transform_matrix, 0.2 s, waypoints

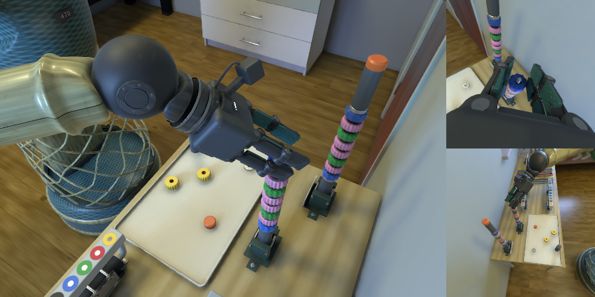R 927 -223 324, 62 45 -64, 59 -81 0, 35. Camera 995 -513 663, -33 57 -75, 87 49 -2
matrix: 0.519 0.585 0.623 0.927 0.377 -0.811 0.447 -0.223 0.767 0.003 -0.641 0.324; gripper: 0.035

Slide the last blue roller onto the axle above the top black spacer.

matrix: 0.503 0.618 0.604 0.926 0.398 -0.786 0.473 -0.223 0.767 0.002 -0.642 0.317; gripper: 0.047
